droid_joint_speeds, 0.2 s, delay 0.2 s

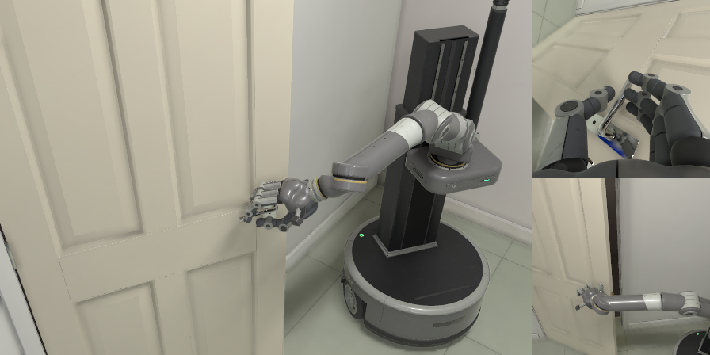R joints 48 52 -20 43 -56 72 52, 364 -794 967, -38 -72 -57, -27 -51 82, 14, tips 0 -23 176, 30 20 178, 0 15 176, -30 21 178. Torso joints 518. Camera 1480 -1107 1934, -77 23 -59, 29 96 0

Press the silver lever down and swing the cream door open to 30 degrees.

[-0.06, -0.02, -0.02, -0.05, -0.01, 0.11, -0.06, 0.70, 0.000, -0.085, 0.000, 0.000, 0.089, 0.002, 0.000, 0.101, 0.006, 0.000, 0.080, 0.000, 0.000]
